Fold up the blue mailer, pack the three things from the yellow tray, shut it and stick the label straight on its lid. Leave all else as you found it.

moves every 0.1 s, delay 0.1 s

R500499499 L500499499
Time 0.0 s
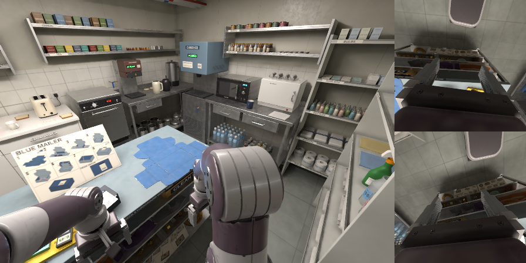C530 R503648338500600500426500433094e512545286 L433642304500600499425499434094e440549245 E459530

E510503
E535512
E568523
E599533
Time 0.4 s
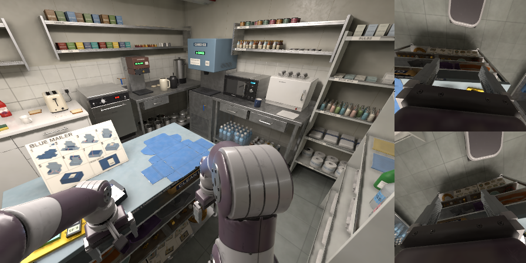C532 R516647337500600500418500443094e520544284 L443641312500600499417499444094e442548252 E466532

E616539
E616539
E597533
E564521
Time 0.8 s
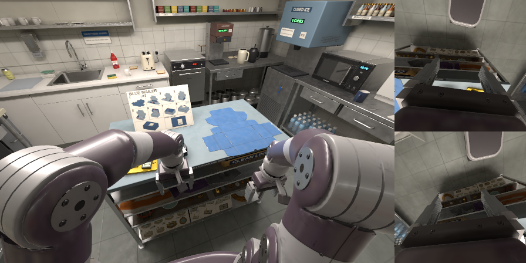C541 R566643317500600500401500487094e544540268 L489637328499600500401499488094e461544275 E493541

hold
hold
hold
hold
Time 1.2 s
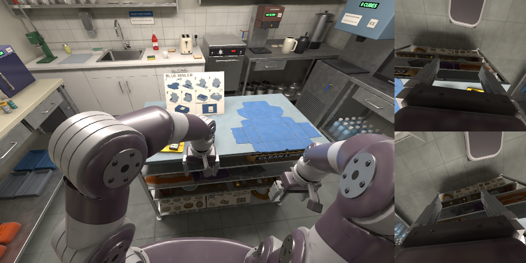C544 R576643309500600500400500498094e549539263 L501636329499600500400499500094e467543280 E500543

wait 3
R499495499e500496500 L499496499e500496500
R499488499e500489500 L499488499e500488500
R499480500e500481500 L499480499e500481500
R499476500e499478499 L499476499e499478499
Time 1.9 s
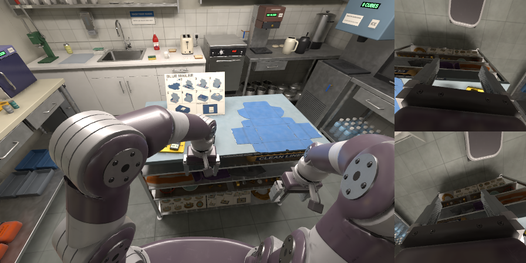C544 R576642308500600500400500498094e549538263 L501635329499600500400499500094e467542279 E500543

R499475499e499478498 L499475500e499478499
R499478499e500479500 L499478500e500479500
R499485499e502481503 L499485499e501482502
L500494499
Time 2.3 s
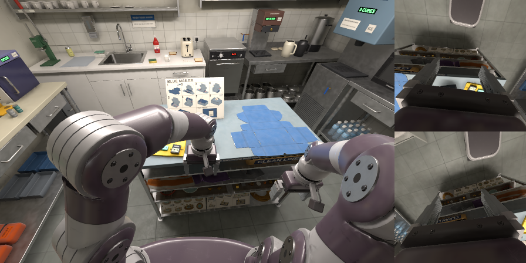C543 R576642309500600500400500498094e549539263 L501635329499600500400499500094e467542280 E500543

R500498500
hold
hold
hold
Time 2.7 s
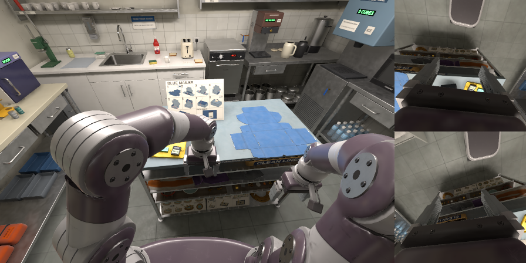C544 R576643309500600500400500498094e549539263 L501636329499600500400499500094e467543280 E500543

R489514509500500501460 L484517501500500499460
R479529519500500502460 L469535503500500498460
R474535524500500502460 L463541505500500497461
R474535524501500502486 L463541505501500498500
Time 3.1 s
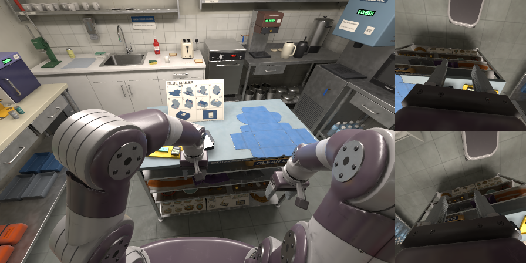C544 R569653315498600499400498498054e552542274 L491648330502600499400502500050e465545284 E500543

R474536523501501502500 L463542504501500498500
R474536523501501502500 L463542503501500498500
R474535523501500503500 L464542503501500498500
R474535523501500503500 L464541503501500498500
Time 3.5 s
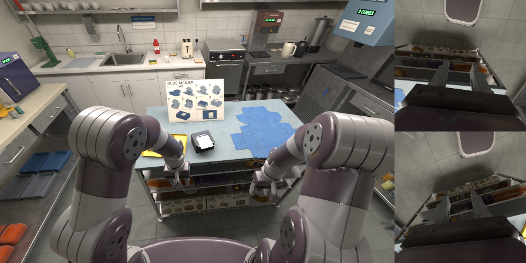C544 R558668325495600499400495499050e554550292 L476666331506600500400506500050e462550295 E500543

R474535523 L463541504
R476532521502500502500 L465539503501500499500
R485520513 L478525501
L492508499
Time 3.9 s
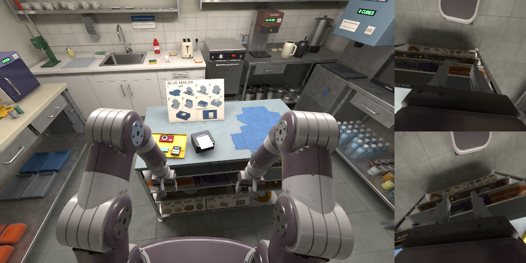C544 R549681332493600499400493500050e551560304 L463681332509600500400509500050e456559305 E500543

R499500499501500501500
R500499498
hold
L499500500
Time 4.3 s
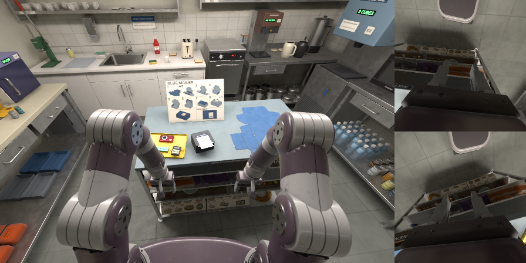C544 R549682333492600500400492499050e551560305 L462682333508600500400508500050e455559306 E500543

hold
hold
R499498498
hold
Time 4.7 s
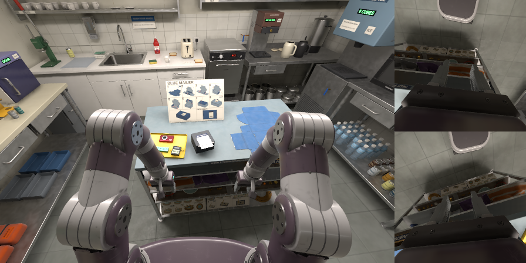C544 R549681333492600500400492499050e551560305 L462682332508600500400508500050e455559306 E500543

hold
hold
B501498500
B503494501
B505488501
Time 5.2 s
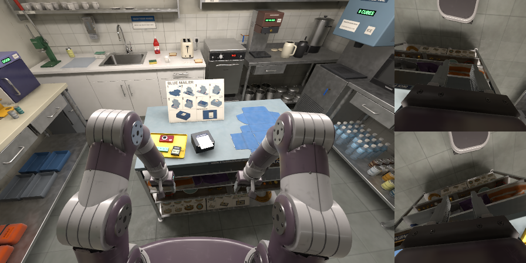C544 R549681333492600500400492499050e552560305 L463682333508600500400508500050e456559306 E500543

B508481502
B511474503
R503500500 B514467503
B516461503
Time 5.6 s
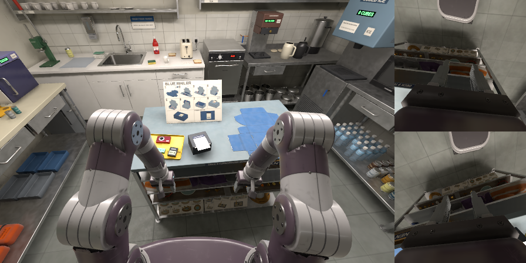C544 R549681333492600500400492499050e554560306 L463682333508600500400508500050e458559307 E500543

B519456504
B521452505
B523448506
B524443506
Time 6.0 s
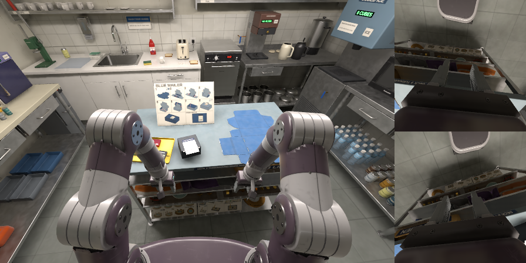C544 R549681333492600500400492499050e554560306 L463682333508600500400508500050e459559307 E500543

B525440506
B526438506
B528436506
B529434507
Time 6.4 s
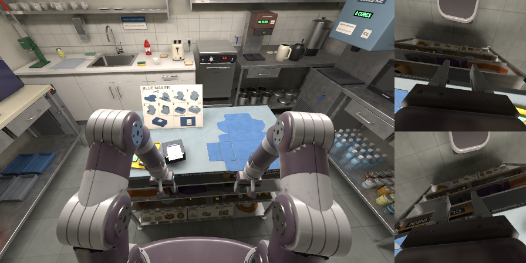C544 R549681333492600500400492499050e555560307 L462682333508600500400508500050e459559308 E500543

B529434507
B528435506
B528434506
B527437506
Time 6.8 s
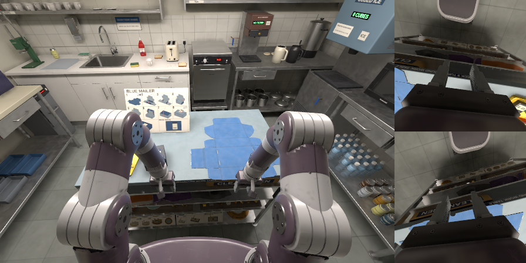C544 R549681333492600500400492499050e554560306 L462682332508600500400508500050e459559307 E500543

B526439506
B525442506
B523446506
B522449505
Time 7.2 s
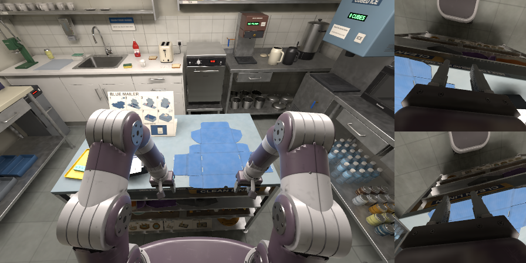C544 R548681333492600500400492499050e553560306 L462682332508600500400508500050e457559307 E500543

B520453505
B518458504
B515464504
B513471503
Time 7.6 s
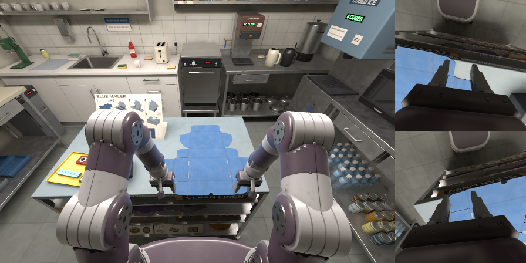C544 R548681333492600500400492499050e552560305 L462682332508600500400508500050e456559306 E500543

B510477502
B507483501
B504490501
hold
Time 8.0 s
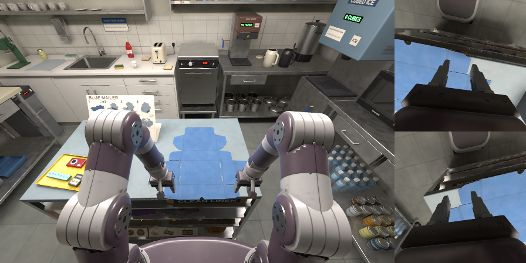C544 R548681333492600500400492499050e551559304 L462682332508600500400508500050e455559306 E500543

hold
R497501501 L497502500
R494511512500499500500 L495512509500499500500
R491521521 L494523517500498500500
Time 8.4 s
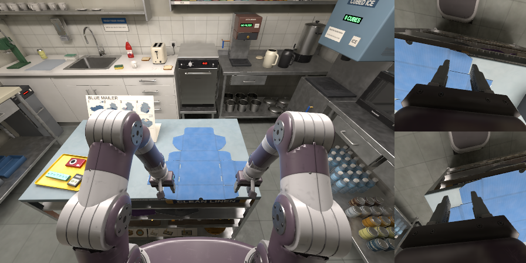C543 R548682334492600500400492499050e551562308 L462683333508600501400508500050e455562309 E500543

R493523517500499500500 L496525514
R497520506 L498521504
R499515499 L499515498
R500509497 L500509497
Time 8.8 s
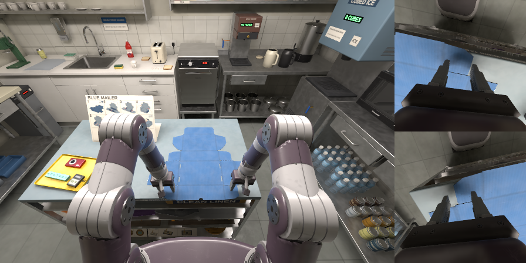C544 R546692339492600499400492498050e550569313 L460693337508600500400508498050e454570314 E500543

R500506499 L500506499
R500505500 L500505500
R500504500 L500505501
R499503500 L500507500500500499500
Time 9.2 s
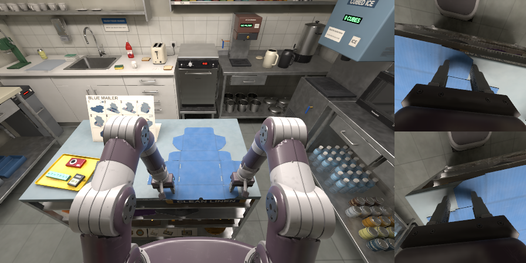C544 R546695339492600500400492498050e549572316 L460695337507600500400507498050e455571316 E500543

R499502500
hold
hold
R492501499 L503504500
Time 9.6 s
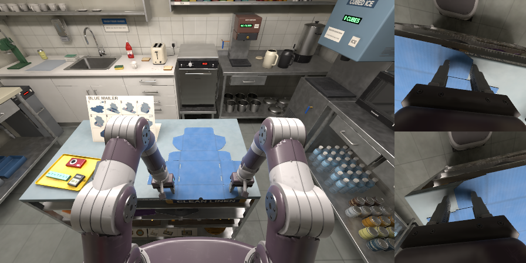C543 R545695340493600500400493498050e549572316 L460695338506600501400506498049e455571317 E500543

R485500498 L506501500
R484500499 L509500500
R489499500 L511500500
R492499500 L512500500
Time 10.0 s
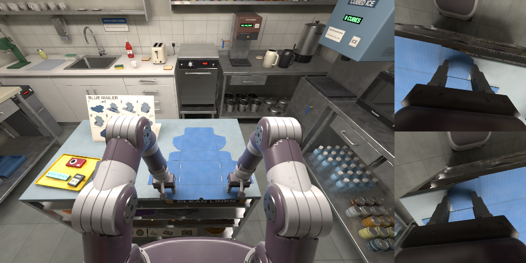C544 R542695339494600500400494498053e547571316 L462695337506600500400506498053e457570316 E500543

R491499500 L512500500
R491497500 L511497500
R491494499500500503505 L511494500
R490489499 L511490501500500496505
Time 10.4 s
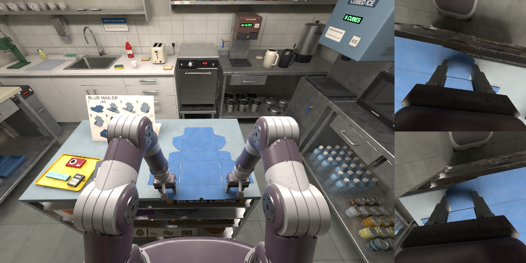C544 R542695338496600500400496497055e545570315 L462695336505600501400505498055e457570315 E500543

R489487499 L511487501
R487486499 L513484501
R485485499 L515482501
R482484499 L518482501
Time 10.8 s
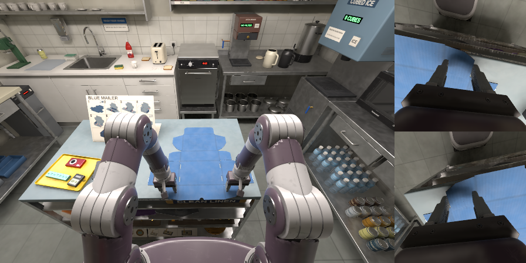C544 R541689339496600501400496498055e544565312 L463689337505600501400505498055e458565312 E500543

R480485499 L521484501
R476488499499500508500 L525486501499500493500
R472490499499500510500 L529489501499500491500
R469495500499501511500 L533494501500500489500
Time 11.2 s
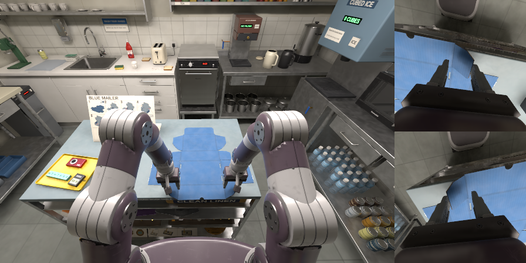C543 R534680340494600500400494497052e541560308 L469681338507600501400507498053e461560308 E500543

R467501500499501512500 L535501501500500488500
R467508500499500514500 L535508501499500486500
R468515501499500515500 L534516501499500485510
R472526501500500514500 L530527501499500485500
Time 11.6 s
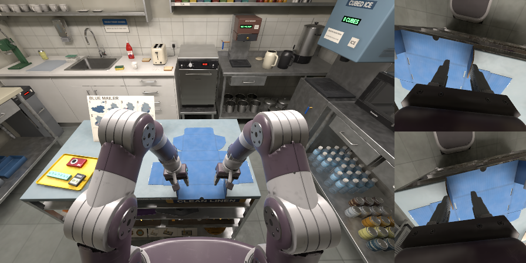C543 R522677340481598500402481498048e539560308 L482677340519598501402519498049e463559307 E500543

R504501504500500498500 L501502504500500499493
R507488506500500497500 L500501504500500500500
hold
hold
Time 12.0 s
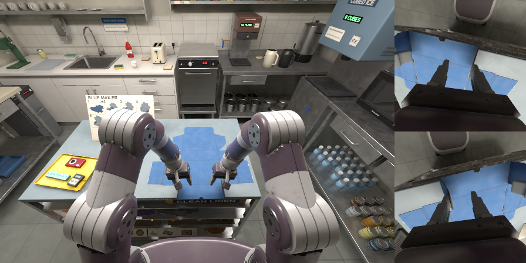C544 R519678339478598499402478498050e538560306 L482676338518598500402518498052e463558304 E500543

hold
R501501499 L497496499500500500500
R503504499 L492491499500501502500
R504505498501500499500 L481491499500501505500
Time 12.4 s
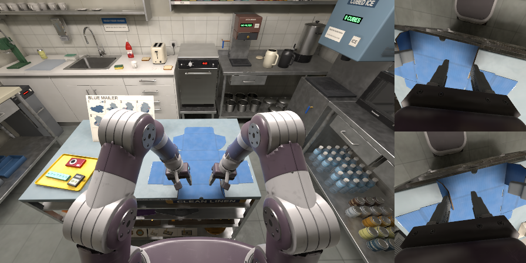C544 R519678339477597499403477498050e538561306 L481675339518598500402518498053e462557303 E500543

R503505498 L471495498500500506500
R502504498500500499500 L467500498500500505500
R501503498 L468504499500500504500
R501501499 L480504499
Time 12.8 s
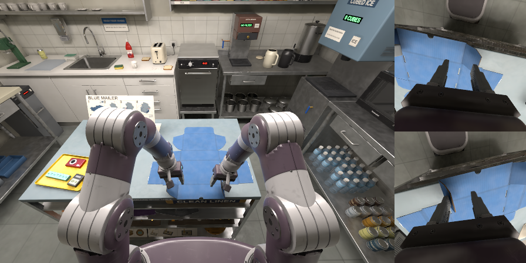C544 R521680338479598500402479498050e539562307 L469674338511599500401511499053e457556303 E500543

hold
hold
hold
hold
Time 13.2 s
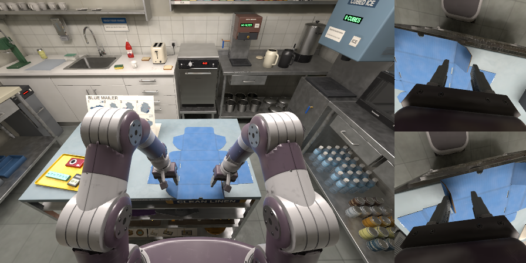C544 R521681338479598500402479498050e539562307 L466674338510600500400510498053e456556303 E500543

R499500499
hold
L500499498
L500499498
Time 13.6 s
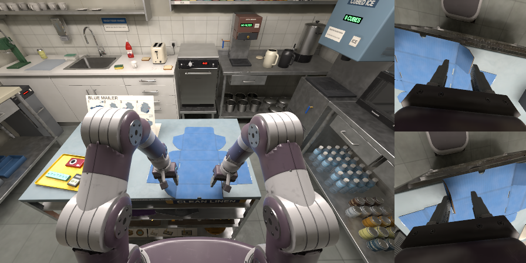C544 R521681338479598500402479498050e539562307 L466674338510600500400510498053e456556303 E500543

hold
hold
R500500499
hold
